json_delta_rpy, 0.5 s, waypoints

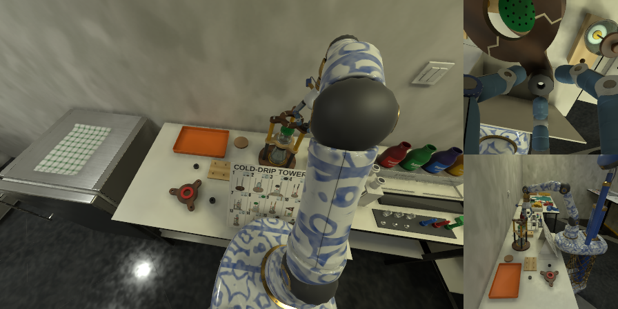R 525 -49 325, 0 1 -100, -24 -97 -1, 36, tips 0 -26 146, 22 13 147, -23 13 146. Base. Head 8 53. Camera 14 162 774, 59 8 -80, 14 -99 0

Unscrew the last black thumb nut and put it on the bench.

{"arm": {"position": {"x": 0.4, "y": -0.4, "z": -0.5}, "rotation": {"roll": -0.2, "pitch": 0.5, "yaw": -57.2}, "grip": 0.19, "thumb": {"thumb_x": 0.0, "thumb_y": 4.0, "thumb_z": 0.0}, "index": {"index_x": -4.0, "index_y": -2.0, "index_z": 0.0}, "middle": {"middle_x": 3.3, "middle_y": -2.1, "middle_z": 1.0}}, "base": {"forward": -0.1, "left": 0.0, "turn_left": 0.0}}
